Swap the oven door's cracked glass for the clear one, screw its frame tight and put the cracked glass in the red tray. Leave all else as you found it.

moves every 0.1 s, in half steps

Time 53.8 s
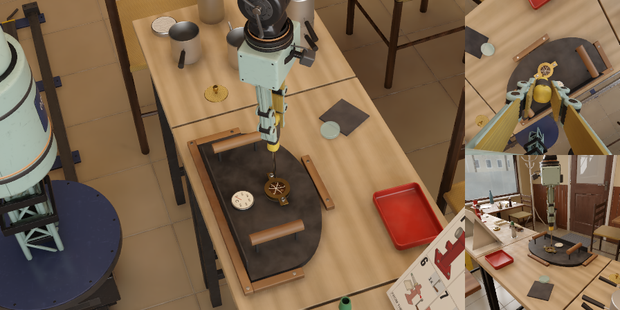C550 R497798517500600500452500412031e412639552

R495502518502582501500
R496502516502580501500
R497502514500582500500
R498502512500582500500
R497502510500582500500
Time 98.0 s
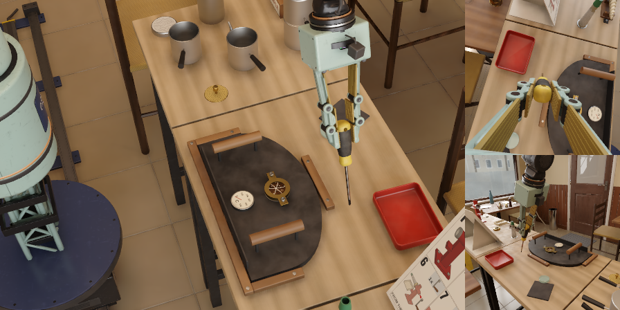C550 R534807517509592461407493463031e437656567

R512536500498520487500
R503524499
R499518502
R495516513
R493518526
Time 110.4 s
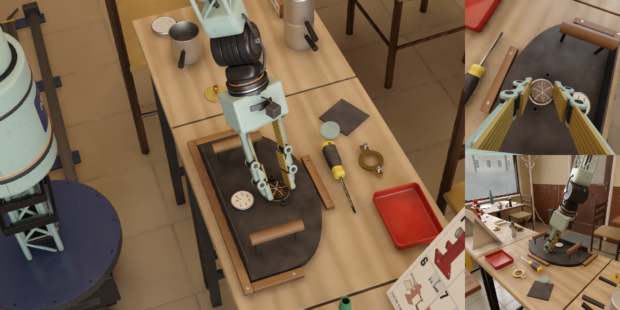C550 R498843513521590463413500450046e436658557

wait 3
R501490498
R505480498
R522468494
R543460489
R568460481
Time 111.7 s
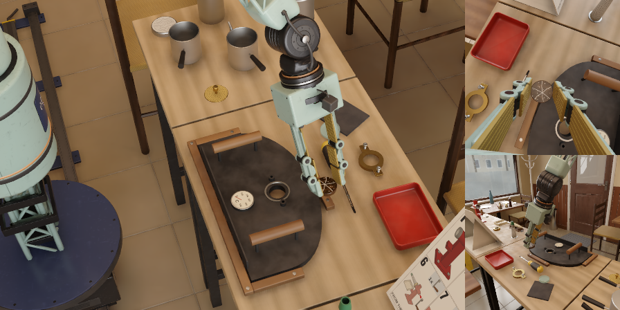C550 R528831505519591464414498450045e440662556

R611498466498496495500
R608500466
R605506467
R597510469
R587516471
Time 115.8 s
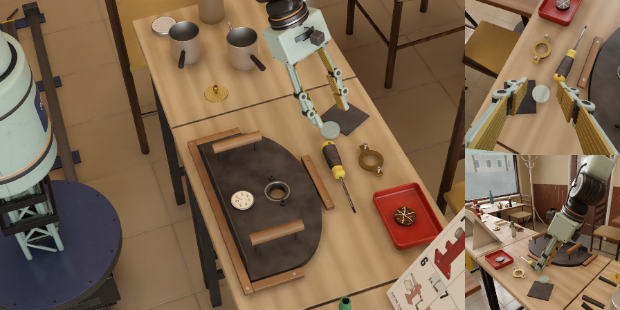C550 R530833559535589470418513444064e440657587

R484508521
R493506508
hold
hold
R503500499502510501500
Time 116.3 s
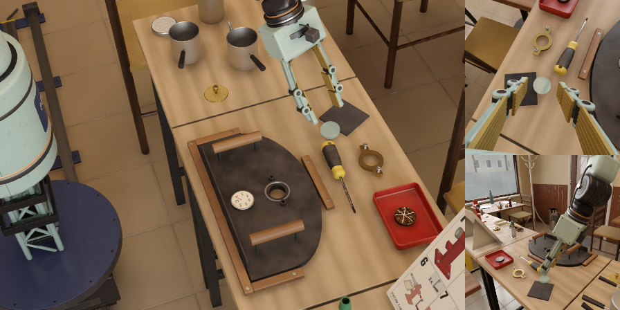C550 R528834563534589471418512444064e440657589

R504502500503524502500
R508504502504540505500
R509504500504548505500
R511504501503556506500
R511504501503560506500
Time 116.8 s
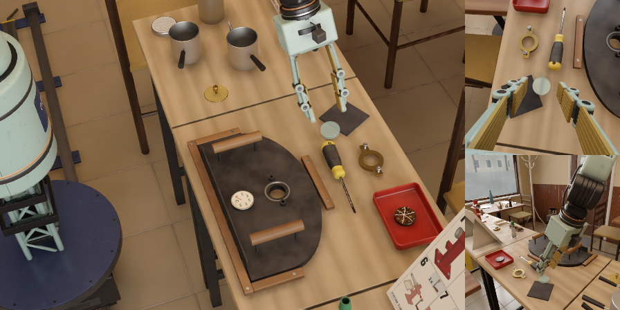C550 R529835563519592465403511476064e444662592

R510508503504556505500
R508514498503544504500
R507522492502526501500
R504532489500510500500
R500534484
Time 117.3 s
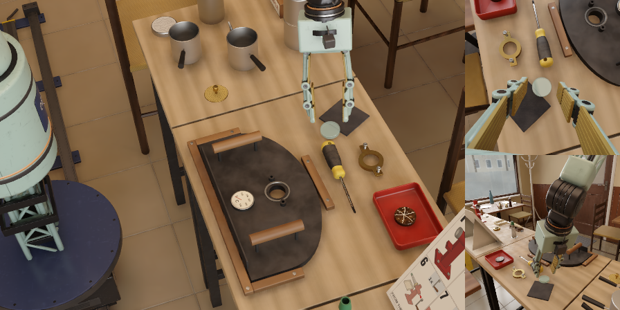C550 R531839562504593463401508510064e452671592

R502536485
R502532488
R500522491500500500479
R498514495
hold
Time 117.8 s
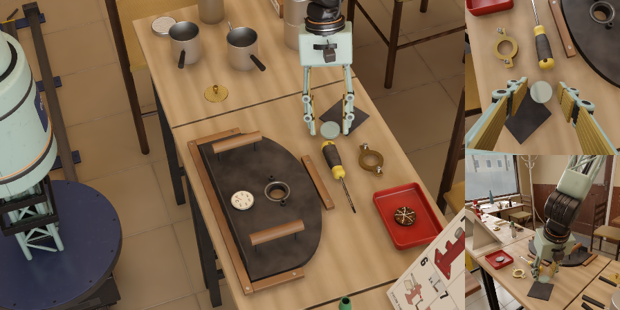C550 R532846559504593463401508510064e455676590

hold
hold
hold
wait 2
R501490498
R499478497500498500500
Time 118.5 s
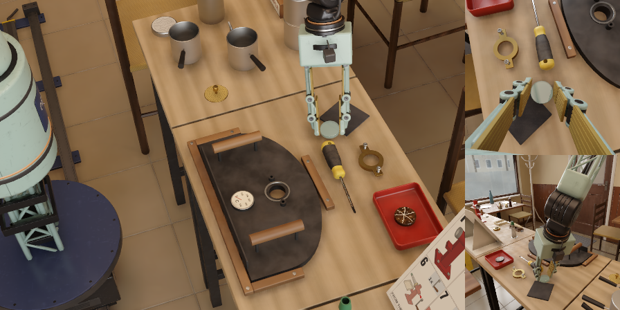C550 R532845559504593463401508509046e455675590

R491460488500494500500
R481450473500488500500
R466442454499480502500
R456444439498474503500
R448456425495468504500
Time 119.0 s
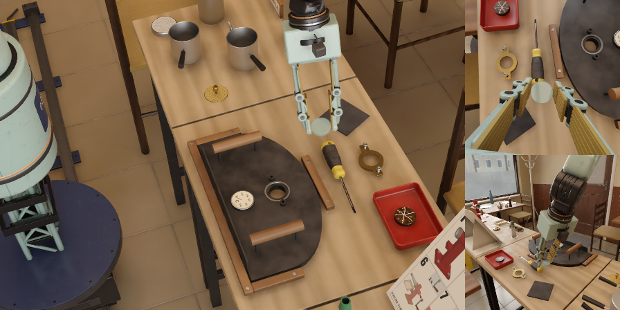C550 R524832549510592463401508492046e445662585

R441470417493466505500
R437486412491466504500
R437496412491466504500
R436502414490466506500
R439506416490470506500
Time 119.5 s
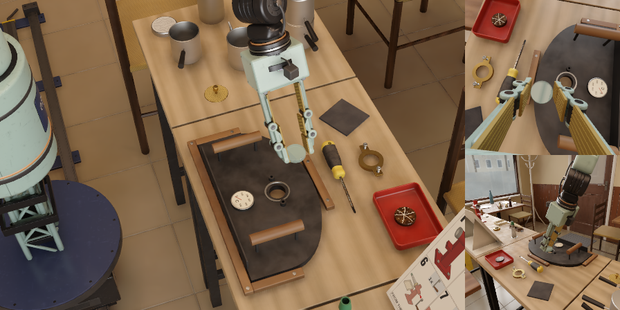C550 R508830526520590462408503460046e434652571

R445512426493478505500
R454520435494484503500
R466528454496490503500
R479530472496496503500
R489528487
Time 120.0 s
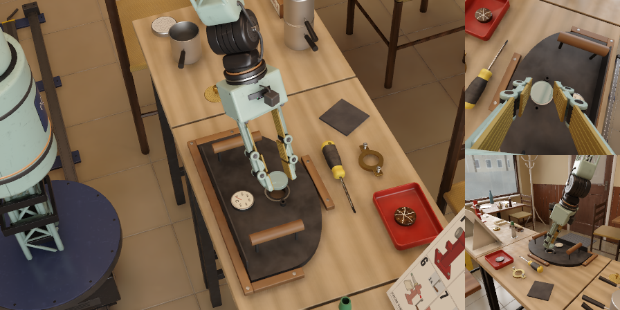C550 R498836513523589461413500450046e432652559

R497520496497500501500
R500510500
hold
hold
hold
R500508500
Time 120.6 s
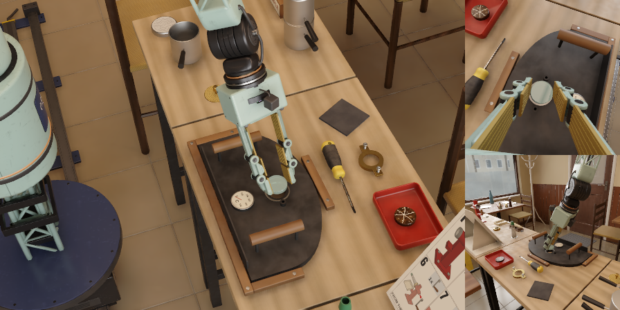C550 R498838513523589461413500450046e434654559

R500514500
R502520501
R502520501
R500516500
R500510500500500500510
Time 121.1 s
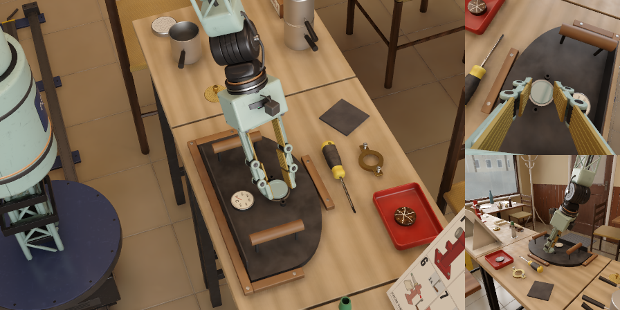C550 R499843513522589461413500450046e437658558

hold
hold
hold
hold
hold
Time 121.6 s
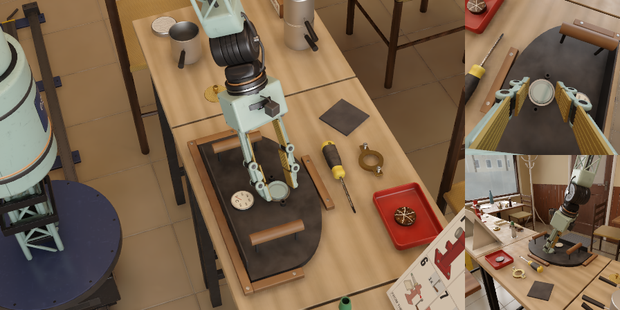C550 R499843513522589461413500450056e437658558

R500490500
R503478502
R512462507
R525452512500500500514
R545454523
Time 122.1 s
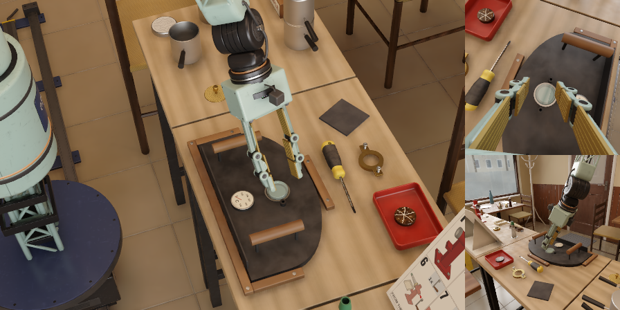C550 R501836514523589461413500450057e433654560

R564460533
R584472542502500501500
R593482547
R599492548
R601500549
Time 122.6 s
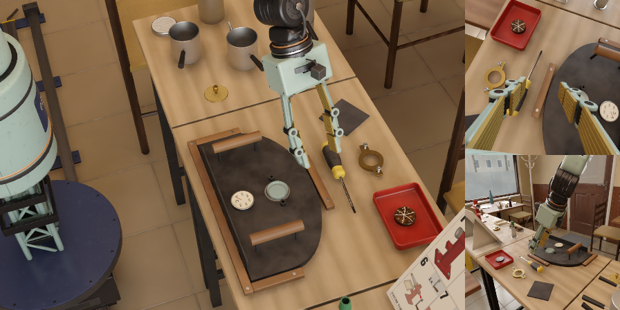C550 R525829527521590462413499450070e438656569

R597506547501498498500
R595514546
R590520543502498497500
R581526540
R560522529
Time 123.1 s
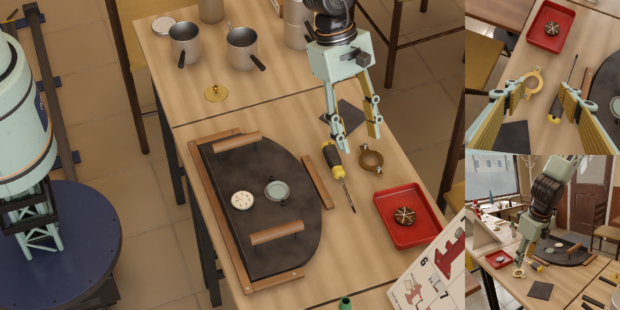C550 R546833537520591463413499450070e450669577

R540516518
R519506506
hold
R499500497501500498500
R499500497
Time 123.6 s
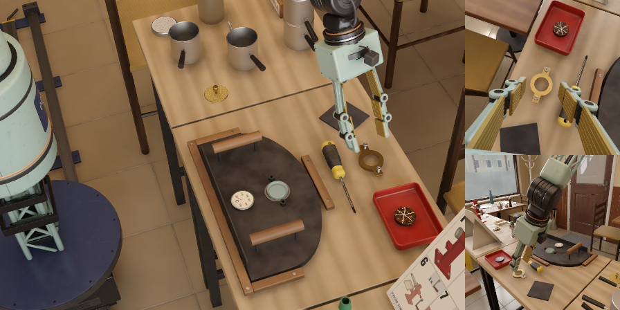C550 R551835540521590463413500450070e453673578

hold
R501502498
R504516493
R508534486
R512546479500502500500
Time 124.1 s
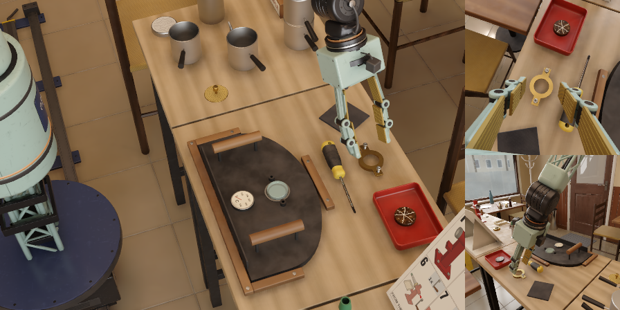C550 R552840538521591463413500450070e454676577

R513550480
R511538485
R506526490
R503508495
hold
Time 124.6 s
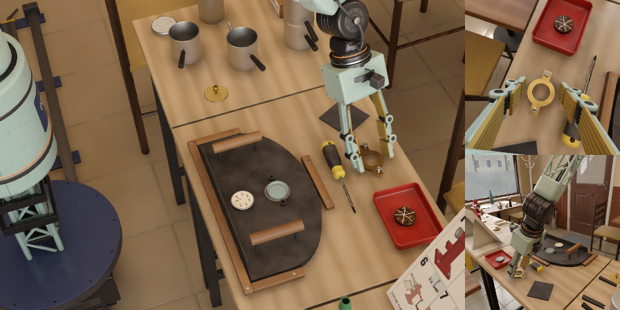C550 R554847535521591463413500451070e459683575

hold
R500500500500500500475
hold
hold
hold
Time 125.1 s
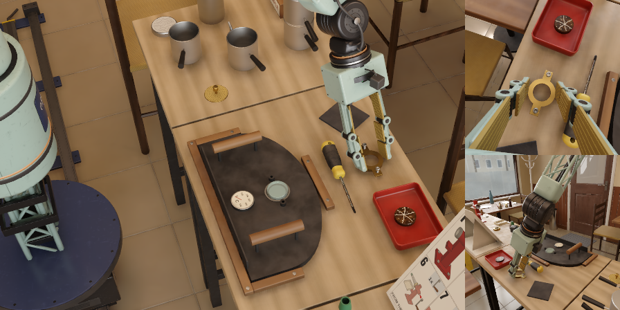C550 R554847535521591463413500451056e459683575

hold
hold
hold
hold
R500490500
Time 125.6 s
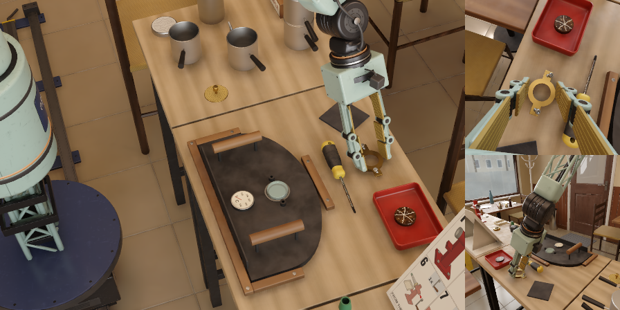C550 R554847535521591463413500451055e459683575

R500476500
R492456498
R479440493
R456430485
R436430476
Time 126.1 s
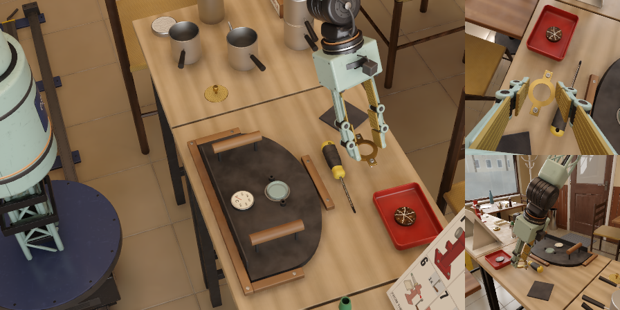C550 R550836533522590463413501451055e452673574

R417442468
R407456462501500503500
R398476457
R392490456
R392502456
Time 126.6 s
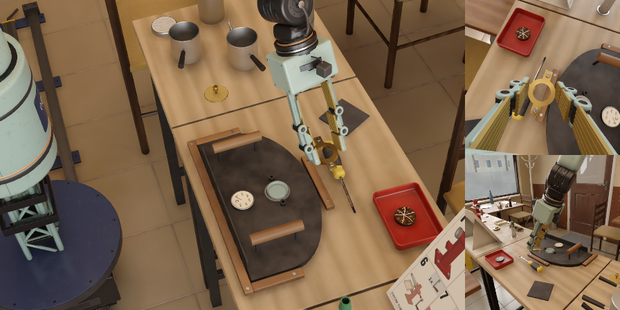C550 R523826523523590463414502450055e436655568

R391504457
R399510460
R410516464500500504500
R431526473
R449530481
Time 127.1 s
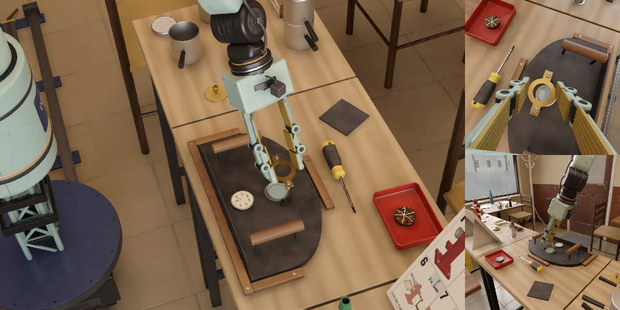C550 R502829514523590464414502449055e428649560

R474528490
R491522495
R497512498
hold
R499500502
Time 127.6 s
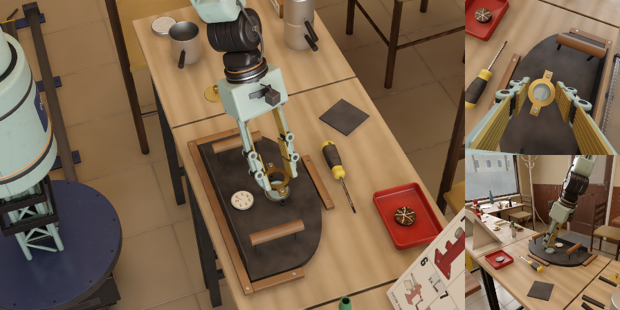C550 R498833513522591463414500450055e430651558

hold
hold
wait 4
R501506498
R501514498
R503520499500498500500
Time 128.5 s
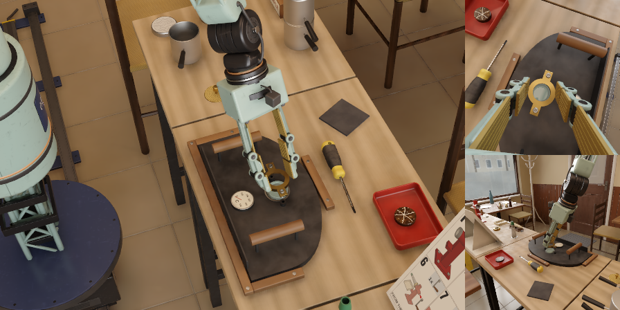C550 R498835513521591463414500450055e431652558

R502520501
R502518501
R502516501
R500512500
R500508500
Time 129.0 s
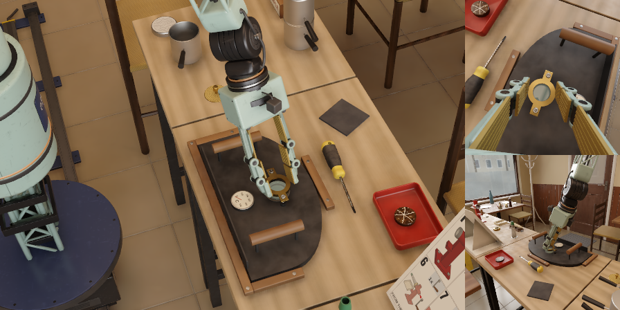C550 R499839513522591464414500449055e434655557

hold
R499500502
hold
hold
R500498500
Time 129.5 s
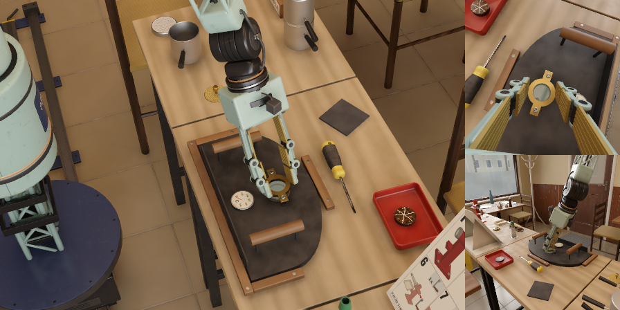C550 R499840513522591464414500449055e434655557

R500496500
R500498500
R500502500500500500509
hold
hold
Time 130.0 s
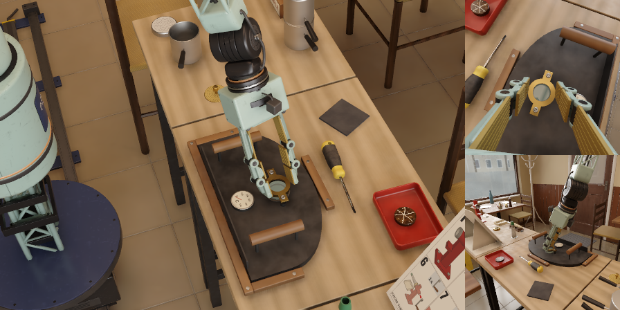C550 R499840513522591464414500449055e434655557

R500500500
hold
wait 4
R500502500
R500504500
R500506500
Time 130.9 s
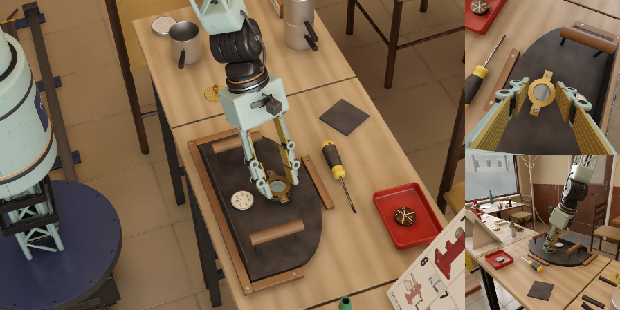C550 R499840513522591464414500449056e434656557

R500506500
R500506500
R500506500500500500511
R500504500
hold
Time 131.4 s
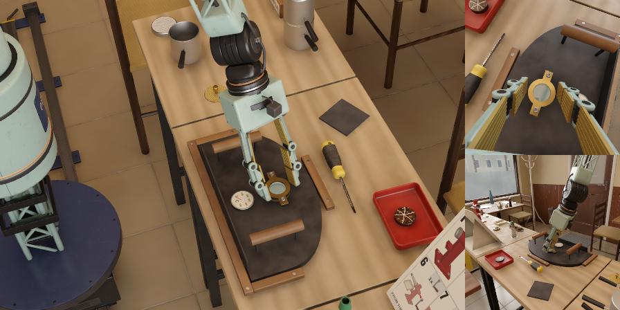C550 R499842513522591464414500449064e435657557

hold
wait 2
R499488502
R503474504
R513456514500502500500
R526450528500506500491
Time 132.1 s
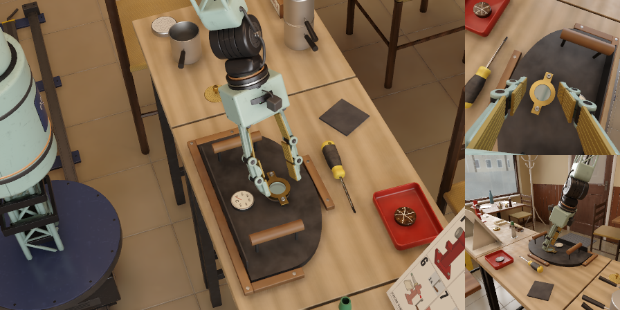C550 R500837514522590464414500449067e433654559

R544456548500514500500
R561466564500520500500
R574486580499522502500
R579498588499522502500
R579510585500520500500
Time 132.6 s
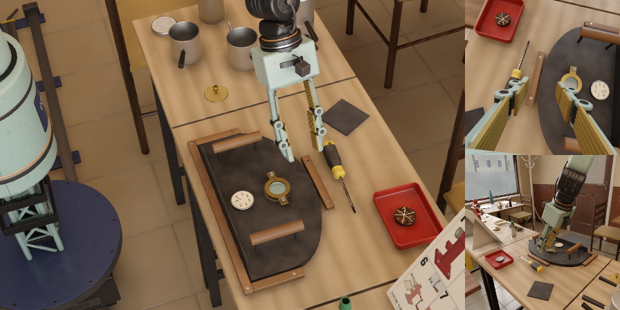C550 R513829529516591461407500462058e437655574

R572520577501518498500
R556520559499510497500
R538518542499504497500
R519510520
R506504506502500497500
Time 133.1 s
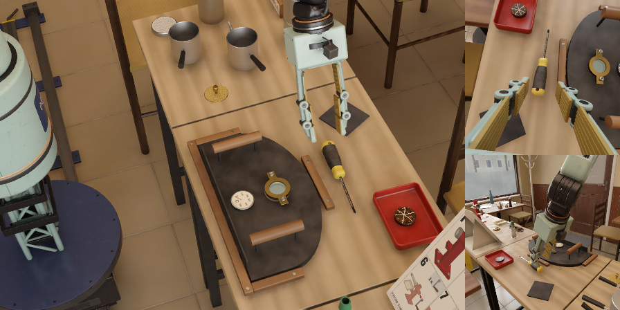C550 R528834545510590458404499473058e447665584

hold
hold
R504512493500502500490
R507526488500504500500
R510540483500506500500
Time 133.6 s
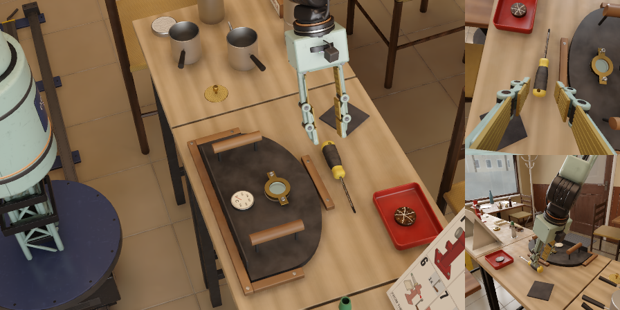C550 R529836544510591459403500475049e448666583

R509544480
R508542482501502498500
R505536482
R502524488
R504516493
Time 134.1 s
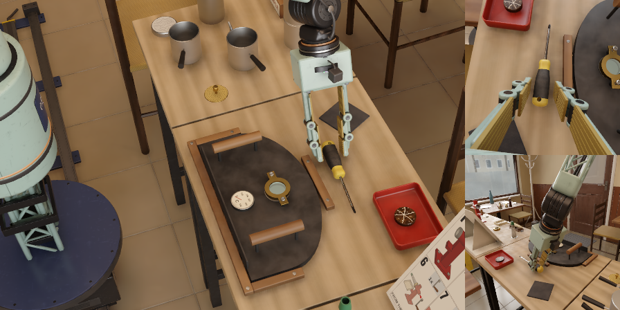C550 R531846540510591459403500477048e453674580

R501508498
hold
hold
R500500500500500500472
R500500500
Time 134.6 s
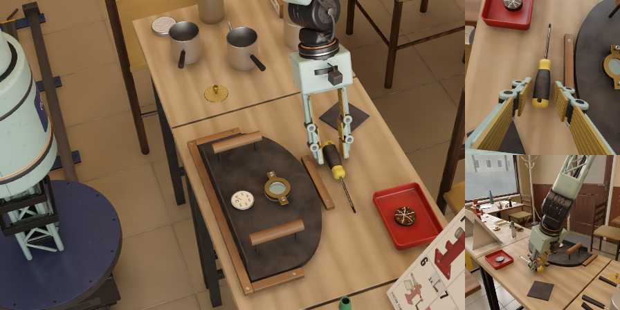C550 R531847540510591459403500477048e454674579

hold
hold
hold
hold
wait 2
R500488500
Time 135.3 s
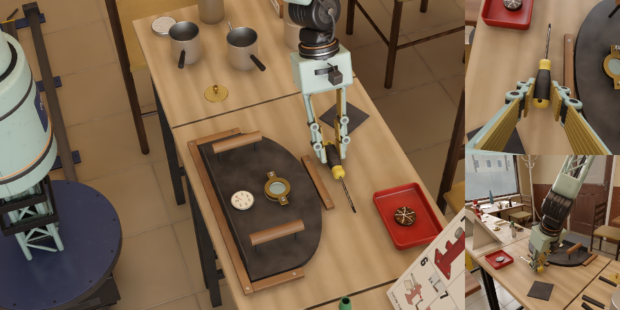C550 R531847540510591459403500477032e454674579

R497476498
R482456495503492502500
R468446491509482505500
R453444485514476508500
R447454480517472510500
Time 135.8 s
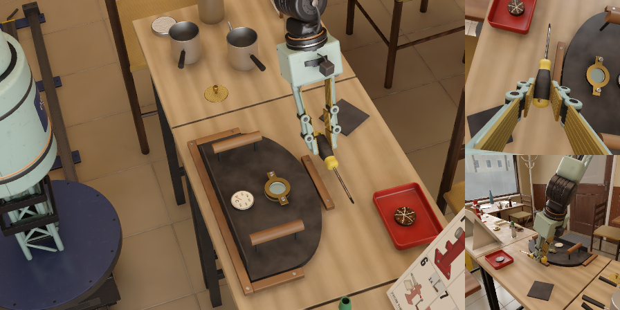C550 R524835537513593466407500464032e445663576

R446462477517470510500
R447464475517470510500
R453468474516472511500
R457472471516474513500
R458472472514474512500
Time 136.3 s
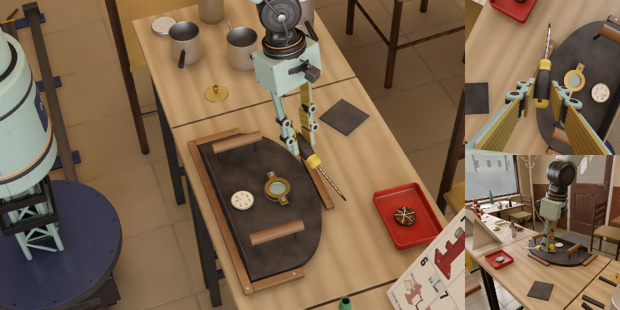C550 R511827531511598483420499441032e432652564

R458470468514470512500
R459468463516468513500
R462466461515466515500
R463464456515464518500
R461458446515458522500
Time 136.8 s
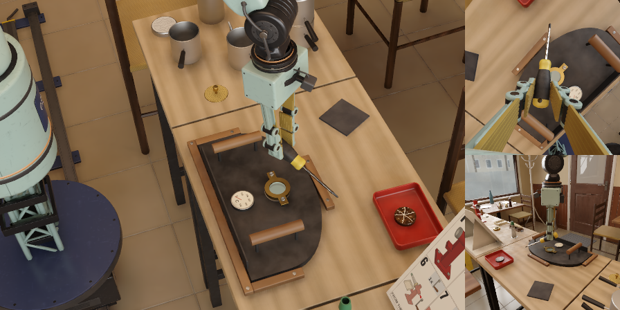C550 R501818521502600497442499419032e424647553

R462454437515450527500
R468452434514446533500
R478454433510444535500
R489456434506442535500
R496458441501440535500
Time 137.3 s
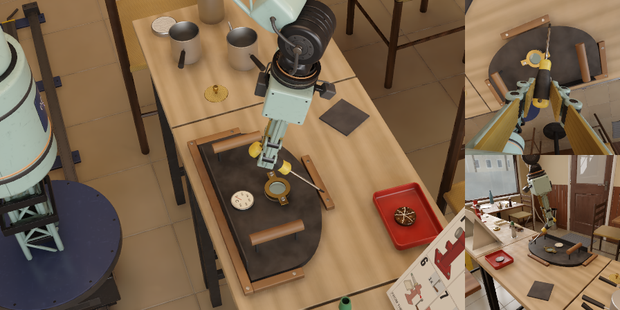C550 R494805504475597503489501401032e427654542

R508462449496440537500
R513464459493442537500
R520468468488442537500
R523470476485440535500
R525474489481440533500
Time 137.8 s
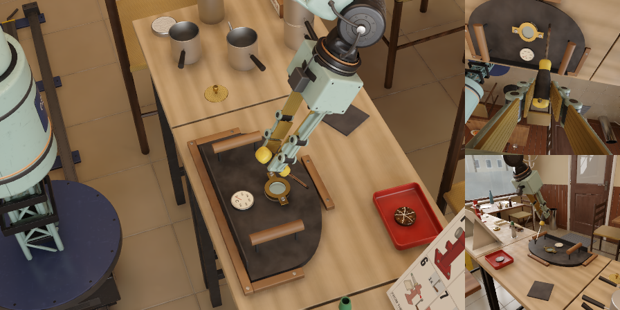C550 R499796496451585479540500408032e441667546

R525476500478438531500
R523478513475438529500
R520480522474440527500
R515484531471440523500
R509490537470440520500
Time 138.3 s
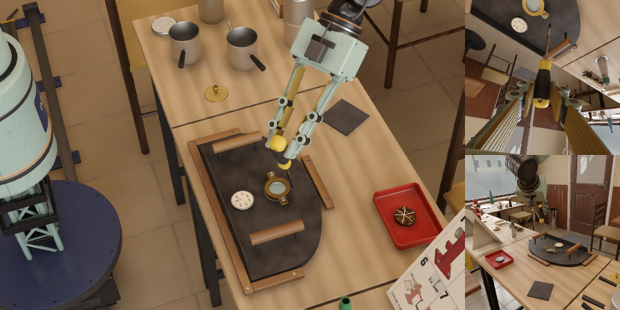C550 R503792499453567442578499437032e447668566

R502496542470444517500
R498504540474452513500
R499518531482466511500
R498528520492480507500
R501530507
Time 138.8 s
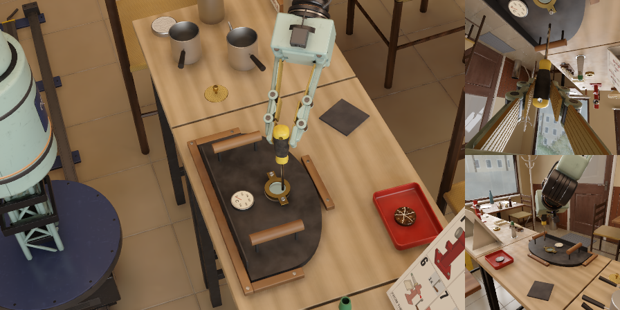C550 R502796508475547415596500471032e447665583

R499522502
R500512500
hold
hold
R500502500
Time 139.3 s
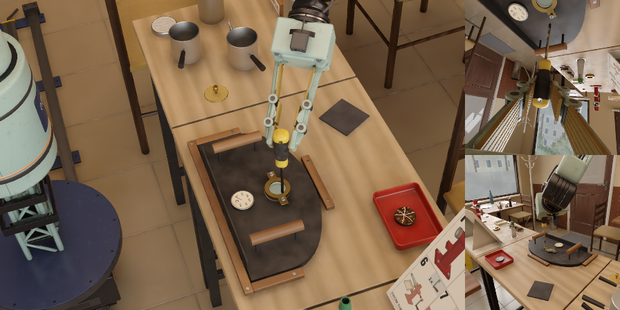C550 R502798508475548416596500471032e448667583

R501508503
R503516504498500499500
R503518504
R502516501
R499514502
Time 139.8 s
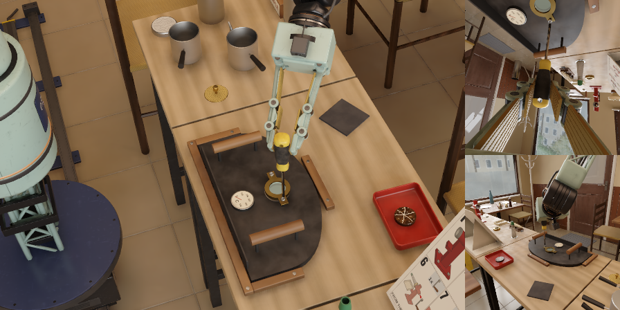C550 R503802508475547416596499471032e450669583

R500512500
R500510500
R500508500503500499500
R500506500512500495500
R499504497524500493500
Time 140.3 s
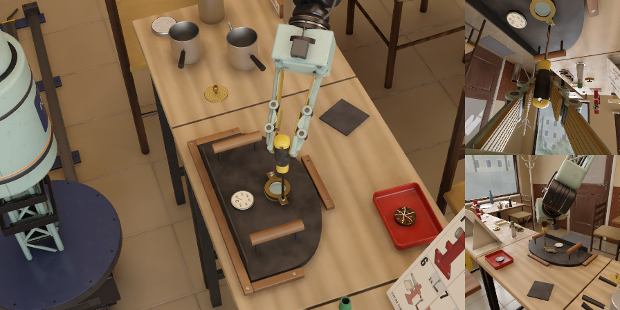C550 R503803508475551418596499471033e450669583

R497502496535500490500
R498502495541500488500
R497502496545500486500
R498504495549500486500
R497504494549500486500
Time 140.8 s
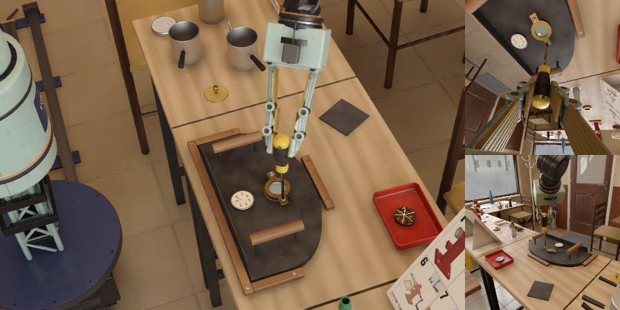C550 R502802507483581444596500471032e435653571

R499504493552500485500
R499504493550500484500
R498506492550500484500
R499506493548500483500
R499508493544500483500
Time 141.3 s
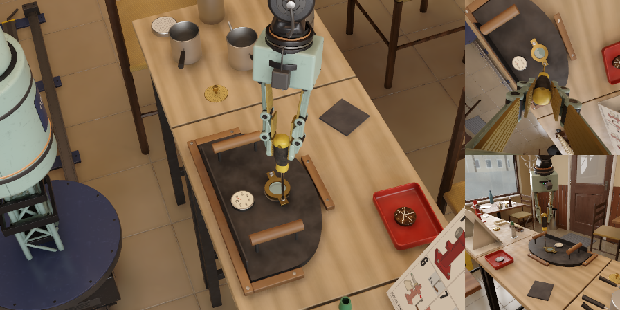C550 R502801506492597478595501470032e422645555

R499508493540500486500
R498508495532498488500
R499508497520498493500
R500508500509500496500
hold
